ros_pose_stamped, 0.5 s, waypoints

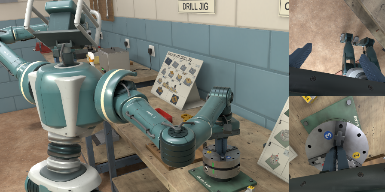R 219 -492 97, 2 0 -100, -76 65 -1, 5. L 270 317 312, 0 0 -100, 0 -100 0, 110. Base. Camera -676 -871 628, 75 58 -31, 59 -80 -7
right_pose: {position: {x: 0.2186, y: -0.4924, z: 0.0971}, orientation: {x: -0.416, y: 0.910, z: -0.002, w: 0.008}}
right_gripper: {position: 0.0054}
left_pose: {position: {x: 0.2698, y: 0.3168, z: 0.3118}, orientation: {x: 1.000, y: 0.001, z: 0.000, w: 0.000}}
left_gripper: {position: 0.1100}
base: {forward: 0.0000, left: 0.0000, turn_left: 0.000}

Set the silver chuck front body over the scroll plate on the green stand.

right_pose: {position: {x: 0.2175, y: -0.4917, z: 0.0956}, orientation: {x: -0.416, y: 0.910, z: -0.003, w: 0.008}}
right_gripper: {position: 0.0180}
left_pose: {position: {x: 0.2693, y: 0.3180, z: 0.3116}, orientation: {x: 1.000, y: 0.001, z: 0.001, w: 0.001}}
base: {forward: -0.0001, left: 0.0003, turn_left: 0.000}
